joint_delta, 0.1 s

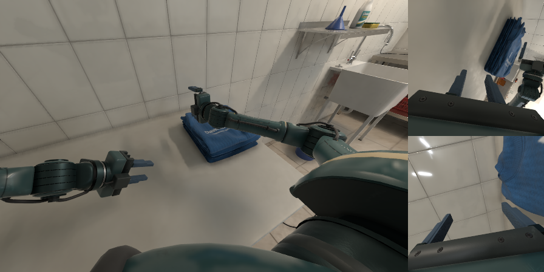R joints 53 53 -61 103 -3 -45 -14, 652 -276 995, 99 0 -17, -17 1 -99, 110. L joints 111 30 -133 115 -130 6 -42, 442 -10 914, 26 -72 -64, 21 -61 77, 41. Torso joints 358. Base. Head -28 40. Camera 104 -40 1296, 68 -36 -64, -47 -88 0

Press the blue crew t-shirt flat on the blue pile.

R543487488461566510452500 B500500500
